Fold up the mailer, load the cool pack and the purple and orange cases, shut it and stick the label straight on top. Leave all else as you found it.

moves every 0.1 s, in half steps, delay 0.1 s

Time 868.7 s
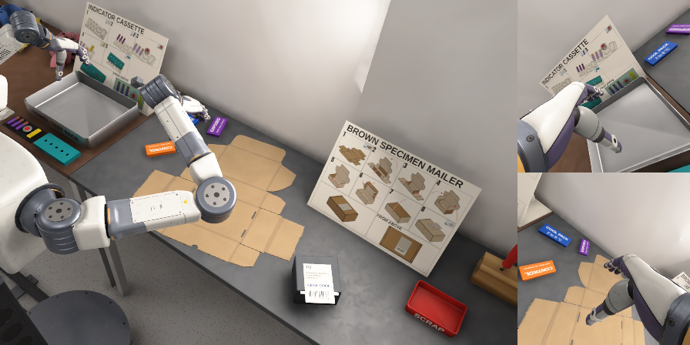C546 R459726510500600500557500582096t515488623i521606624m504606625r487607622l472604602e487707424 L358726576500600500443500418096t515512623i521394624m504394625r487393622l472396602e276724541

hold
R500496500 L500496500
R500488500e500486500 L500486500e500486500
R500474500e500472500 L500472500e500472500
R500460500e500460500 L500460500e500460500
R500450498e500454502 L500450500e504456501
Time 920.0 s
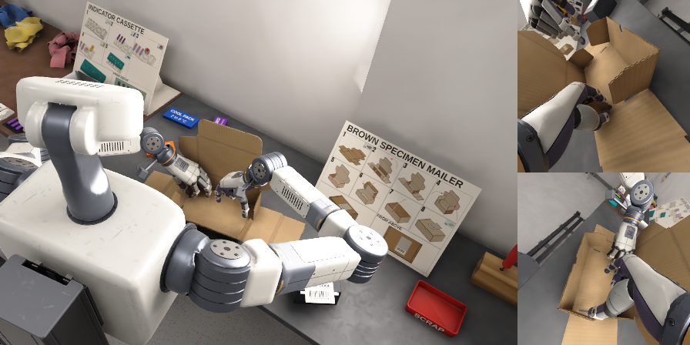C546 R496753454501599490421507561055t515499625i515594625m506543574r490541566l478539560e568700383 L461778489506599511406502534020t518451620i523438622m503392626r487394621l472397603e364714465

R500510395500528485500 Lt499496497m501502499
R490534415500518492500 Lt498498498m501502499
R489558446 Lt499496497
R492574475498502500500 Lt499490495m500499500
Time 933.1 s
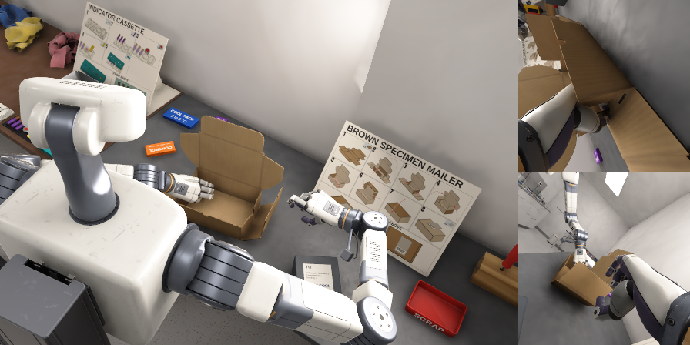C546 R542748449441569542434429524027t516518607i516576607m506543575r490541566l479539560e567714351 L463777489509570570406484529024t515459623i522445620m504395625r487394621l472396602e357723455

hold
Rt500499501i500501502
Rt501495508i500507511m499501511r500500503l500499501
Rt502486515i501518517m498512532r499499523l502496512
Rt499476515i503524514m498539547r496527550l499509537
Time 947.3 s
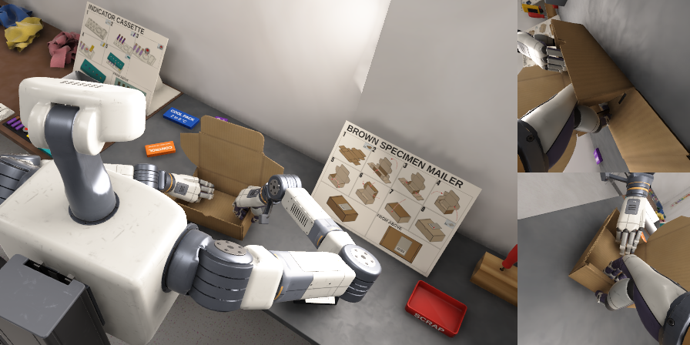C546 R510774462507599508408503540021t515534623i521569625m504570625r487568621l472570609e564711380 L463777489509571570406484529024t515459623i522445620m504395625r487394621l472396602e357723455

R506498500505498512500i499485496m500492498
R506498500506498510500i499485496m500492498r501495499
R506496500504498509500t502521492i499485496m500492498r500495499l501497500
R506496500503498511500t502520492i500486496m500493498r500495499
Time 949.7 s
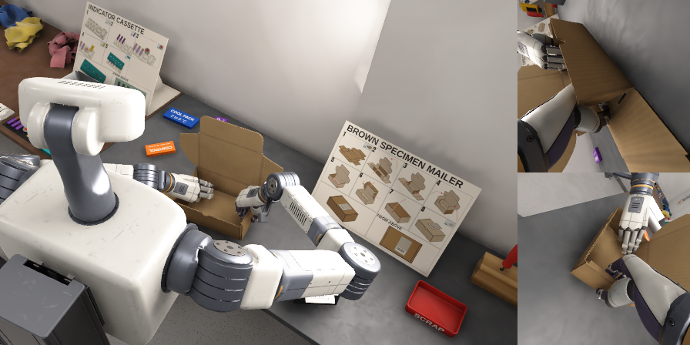C546 R511774462509599507408506539008t515537623i521560624m505561624r488561620l472562609e564710381 L463777490508571570406483528025t515459623i522445620m502393625r487394621l472396602e357723455

R501494504t500487500i500509501m500508501l500508500
R501468502t500488501i500504502m499504502r500505501
R501438502t500494501i500501501m499501501e516468500
R503418503t500499501
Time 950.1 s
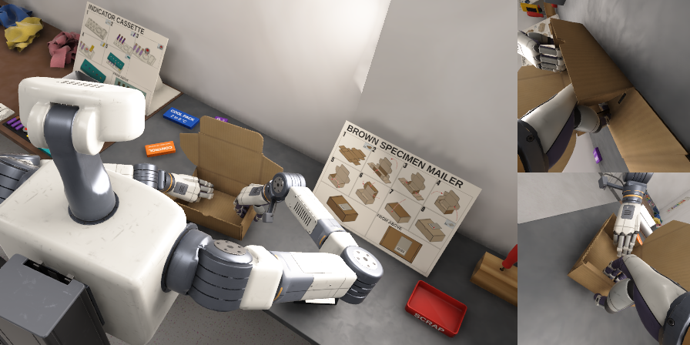C546 R511769462504599509408500538030t515524624i521569625m504569625r488569621l472571609e565710378 L463777490508571570406483528025t515459623i522445620m502393625r487394621l472396602e357723455

R505422503498500501500l500501501
R522450503488500505500m500501500
R532484504481500510500
R528508503484500506500
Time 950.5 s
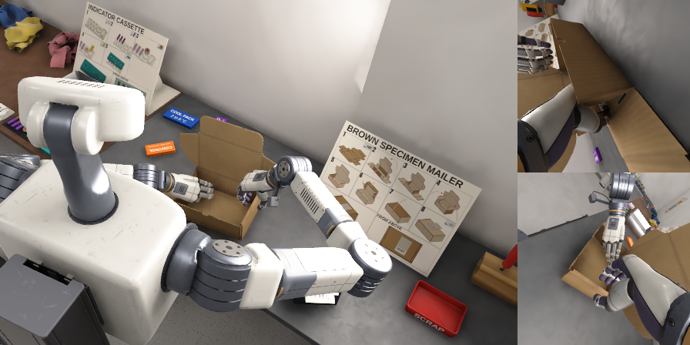C546 R513756462502600505408500538030t515525624i521569625m504569625r488569621l472572609e568704379 L463777490508571570406483528025t515459623i522445620m502393625r487394621l472396602e357722455

R514520503
R503526503
R501528502
R501528502
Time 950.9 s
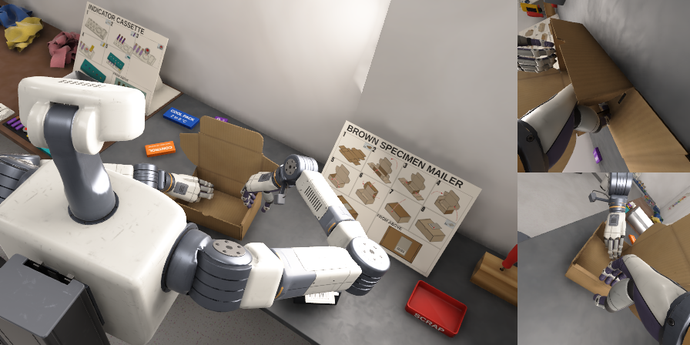C546 R515759462500600500408500538029t515525625i521569625m504568624r488569621l472572610e567704380 L463777490508571570406483528025t515459623i522445620m502393625r487394621l472396602e357722455

R504534501498500500500m500502502
R506532500
R509530498m500505505
Rm500504505
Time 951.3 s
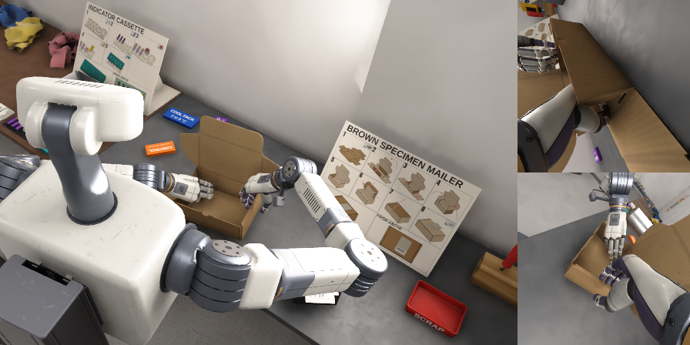C546 R514760462499600502408498538028t515525625i521569625m504567622r488569621l472572610e567705380 L463777490508570571406483528025t515458623i522444620m502393625r487394621l472396602e358722455

Rm500505506
hold
R508508500494502499500
R506474500494504499500m499507506
R488460507492518500500m499507505
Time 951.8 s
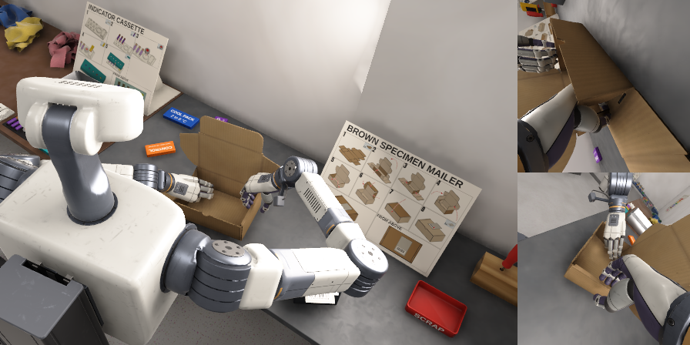C546 R515759462499600501408498539029t515525625i521569625m504569626r488569621l472572610e567705380 L463777490508570570406483528025t515459623i522445620m502393625r487394621l472396602e358723455

R462464521491540504500m500502501e503484513 Lm502501500
R441488529488556507500m500497498 Lm504502500
R434498533487564509500m500496497 Lm505502501
R437510530489562510500 Lm507502501
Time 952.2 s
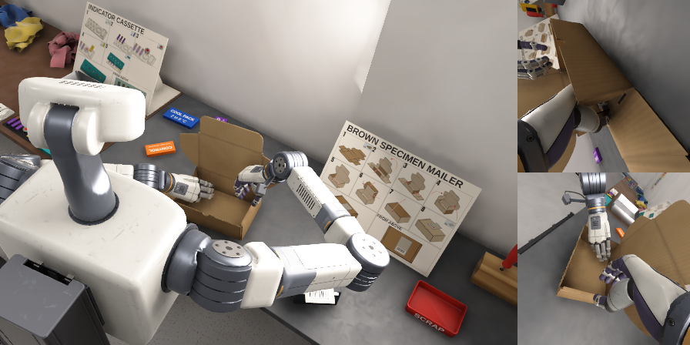C546 R506754465495600495422499563031t515525625i521569625m504571627r488569621l472572610e567703382 L463777490508571570406483528024t515459623i522445620m502393625r487394621l472396602e357723455

R447526524492552508500 Lm507502502
R465552516494534507500
R485578509497516503500
R497592503
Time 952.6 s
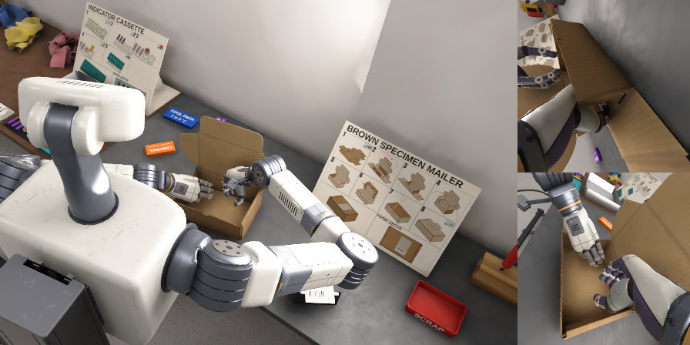C546 R497760469488599492445500584030t515525625i521569625m504569626r488569621l472572610e563708386 L463777490509570570406483529024t515459623i522445620m503394625r487394621l472396602e357723455

R502594500
R501582502 L497516503
R501562502e488518499 L499506504
R501538502 L499502504
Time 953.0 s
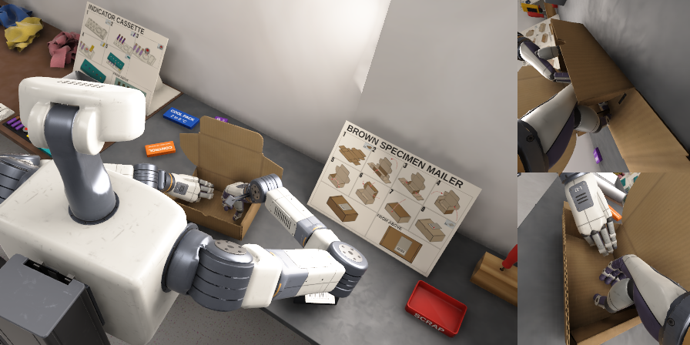C546 R496777469488599492446500584029t515525625i521569625m504568625r488569621l472572610e559715385 L463777490509571570406483529024t516459623i522445620m503394626r487394621l472396602e357723455

Rm500503501 Lm501500499
R505528497 L501506502t499490496m500501499
Rt499500500m500504502 Li499506498m500501498
Rm500505502 Lm501502499
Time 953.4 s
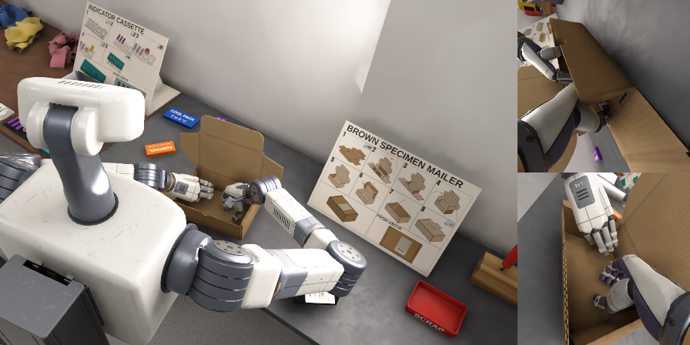C546 R496777470488599493446500584029t516524624i521569625m504567624r488569621l472572610e559715385 L463777490507571570406481528025t515458623i522444621m503393625r487394621l472396602e358722455

Rt498501500 Lm502502500
Rm500504502 Lt499505500i498489502m501529497r500524501l501517506
Rt499505500i500498500m500502502 Lt500522502i494482503m502560466r502560478l505550500
Rt500510498i500496499m500500501 Lt501510500i496494501m502557450r503562445l508564474
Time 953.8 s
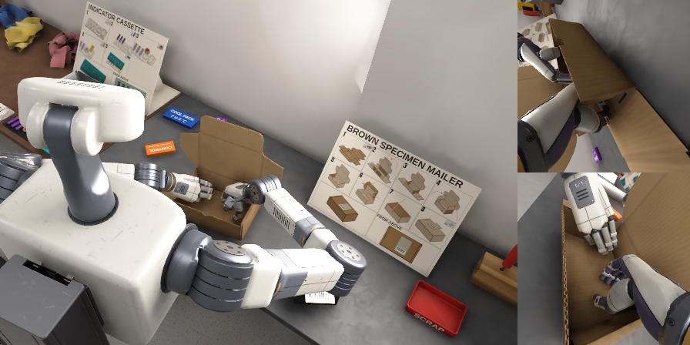C546 R496777470488599493446500584029t516524624i521569625m504567624r488569621l472572610e559715386 L463777489506571570406480528019t515460623i521441621m504410623r487407623l473405607e358722456

R503528497t500512498i500495499 Lt502500498i498503499r501538445l506545451
Li500508497
Rt499509498i500499500
Rt499508499 L501498504498500500500i500501499m500500497r500500497
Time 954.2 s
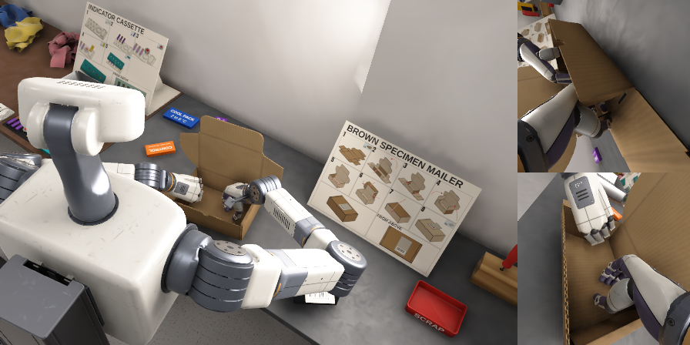C546 R496777470488599493446499584026t516525624i521564624m505567624r488570621l472572610e559715385 L463777489506571570406480528001t517465622i518441620m506457575r490459566l480461562e358722456

Rt499506499i500502501m500501501 L496472499488502499500m500500497r500500497l501500497
Rt499504500 L493444494476504498500i500499500m500500497r500500497
Rt499503500i500502501 L490428489469506499500t500500499m500500497r500500497l500500497
Rt499502500i500502500 L488426491466506498500m500500497r500500497l500500497
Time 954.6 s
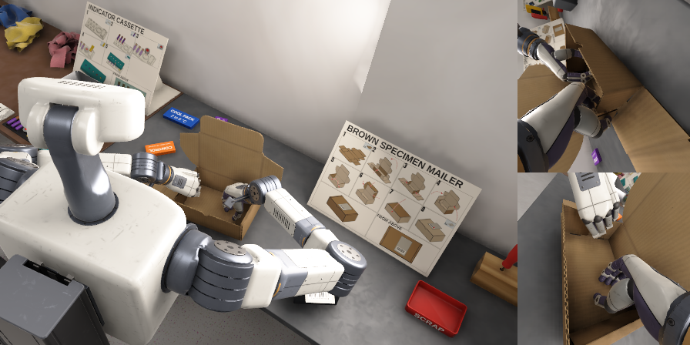C546 R496777470488599493446499584026t516526624i521566625m505567623r488569621l472572610e559715385 L462770488508578563407484532000t517463621i518441620m506456572r490460563l480461558e356718458

Rt499501500m499502502 L476432498464504497500t498532502i497474499m500500503r500500503l499500502
L460444511458498494500t499526497i498483488
L430464532451488492500t500516486
Rt499504500i500499500 L405484550447480489500t500500484i499496492
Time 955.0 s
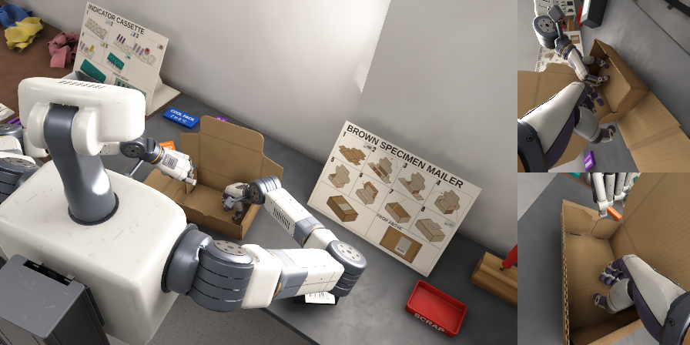C546 R496777470488599493446499584027t516525624i521568625m504566624r488569621l472572610e558715386 L455757486512591541407496535031t516487621i516424613m506457573r490460565l478461559e350706462

Rt499505500m500501502 L401510556455478489500t500497492i500497500
L416536549469484492500t499493498i501508497m500500498r500500499l501500499
L433558537482492498500t500499498i501502498m500500501r500500501l501500500
Rt499503499m500502501 L443574531t500495499i501504499m500500499r500500499l500500499
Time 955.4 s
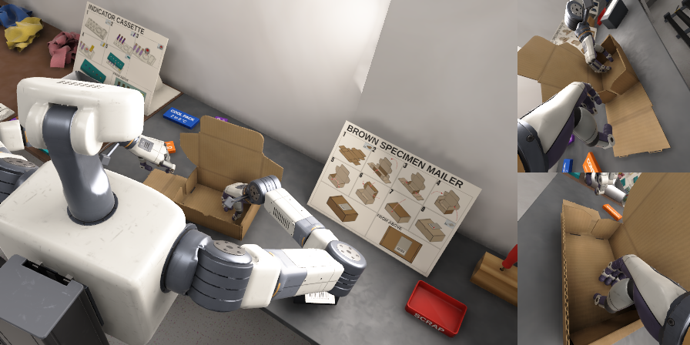C546 R496777470488599493446499584026t516526624i521567625m504566624r488569621l472572610e559715385 L437760494514597517403510523025t516481609i516426608m506456573r490460565l479461559e339699457

Rt499502500i500501500 L450580527t500502498i499496501m500500501r500500501l500500501
L453578523
Rt499501500 L469552515
Rt499502500
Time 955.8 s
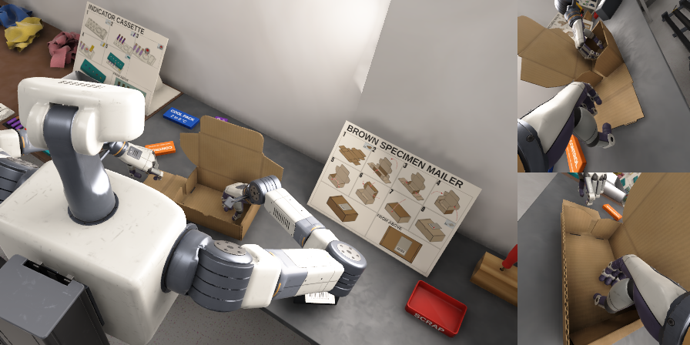C546 R496777470488599493446499584026t516526624i521567625m504566624r488569621l472572610e559715385 L427775498514598515403511522026t516482607i516424608m506456574r490460566l479461560e337703454

L503504505
Rt499504500i500499500
Rt499505500
L503518505
